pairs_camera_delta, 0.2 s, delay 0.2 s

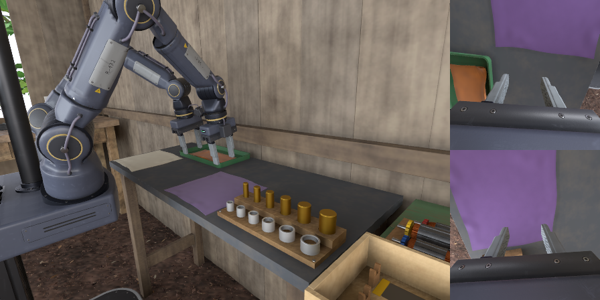R -4 23 858, 17 92 35, 75 -35 56, 56. L -123 -9 996, 17 92 34, -75 35 -56, 55. Base. Camera 359, -6 -96 -26

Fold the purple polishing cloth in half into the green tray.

R: position x=+17 y=+30 z=-40 rotation rx=-3.5 ry=-0.9 rz=+4.0 | L: position x=+17 y=+30 z=-40 rotation rx=-3.1 ry=-0.9 rz=+3.8 | base forward=+0 left=+0 turn_left=+0.0
